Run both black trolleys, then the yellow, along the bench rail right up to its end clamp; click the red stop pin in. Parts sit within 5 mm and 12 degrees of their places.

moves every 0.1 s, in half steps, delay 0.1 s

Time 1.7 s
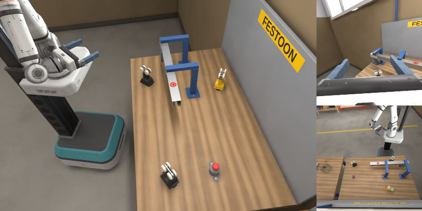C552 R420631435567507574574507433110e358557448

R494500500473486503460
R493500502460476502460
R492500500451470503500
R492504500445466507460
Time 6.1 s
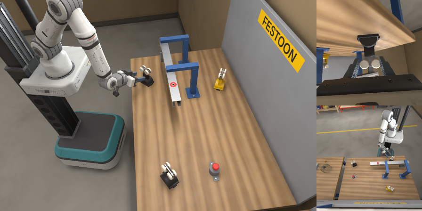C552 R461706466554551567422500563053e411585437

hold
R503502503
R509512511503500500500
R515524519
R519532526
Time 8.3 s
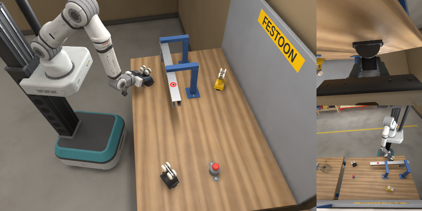C552 R469716476554550567422499563036e423594442

R500470497
R504464484500504500500
R509466467501508499500
R516474447501514499500
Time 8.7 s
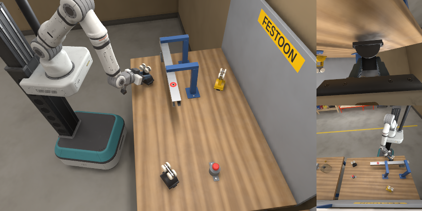C552 R470710472556550566424499565036e418589442

R521482430500516500500
R523488416500520500500
R526488404500522500500
R527484394500524500500
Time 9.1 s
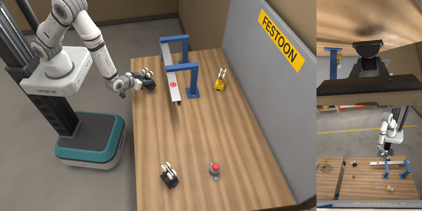C552 R475707455565550557434499575036e414588435

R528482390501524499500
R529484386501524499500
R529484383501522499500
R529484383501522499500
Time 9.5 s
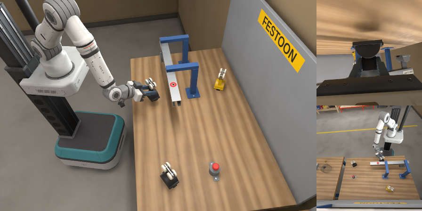C552 R481703431574549546448499585036e409589426

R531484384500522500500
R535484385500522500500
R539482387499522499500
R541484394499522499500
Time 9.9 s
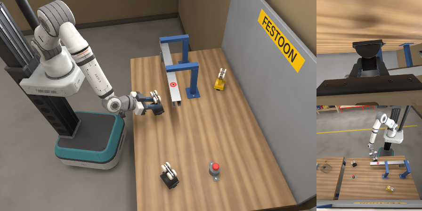C552 R488700406580549534462499592036e406592420

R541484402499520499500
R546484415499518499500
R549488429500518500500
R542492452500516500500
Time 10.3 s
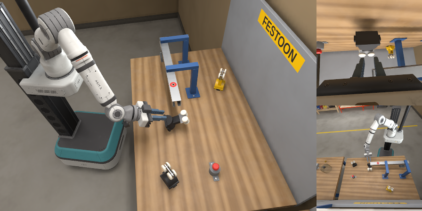C552 R498697387584549522475499597024e407596416

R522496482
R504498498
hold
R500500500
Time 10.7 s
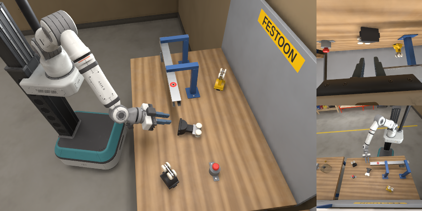C552 R501697385585549519478500598024e408597416

hold
R499500507499500501529
R497500524492504503500
R492502547486508506500
R486506574483508509500
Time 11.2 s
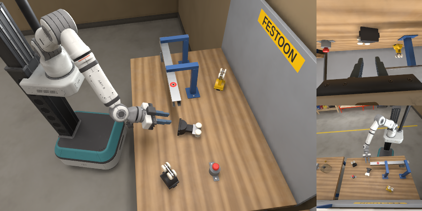C552 R500697388585551516480503598040e408593420

R483508593485508511500
R480508607486508512500
R478508616491506513500
R478508618493504513500
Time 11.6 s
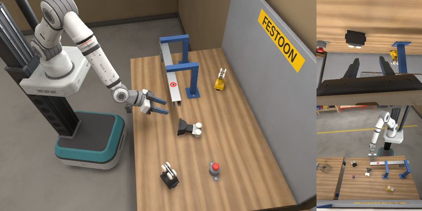C552 R497699408581559505485512598053e409584435

R478508618495502512500
R478506618495500512500
R478504618496498510500
R478506618496498510500
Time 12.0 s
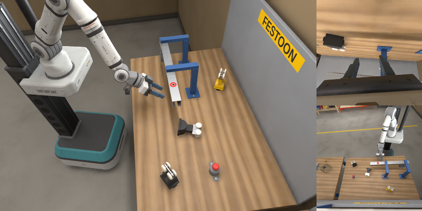C552 R492700434576565501485515598053e409577451

R477508620496496510500
R478506621495494509500
R477504620496494510500
R477504620495492512500
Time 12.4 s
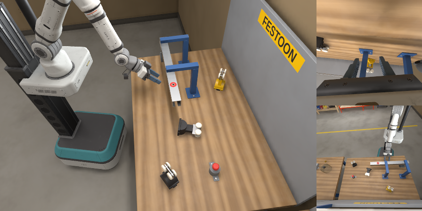C552 R487702459571571501481518597053e409574466

R475506621495490514500
R475508621494488521500
R476508609494484530500
R479506573496480540500
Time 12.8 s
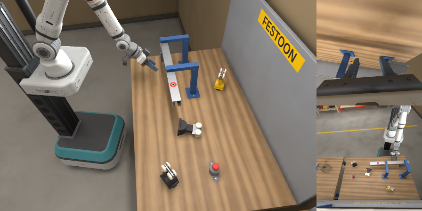C552 R482703485561580502471519594053e406572480

R484506532496478543500
R494502500497482535500
R498500490498488526500
R500498492499494513500
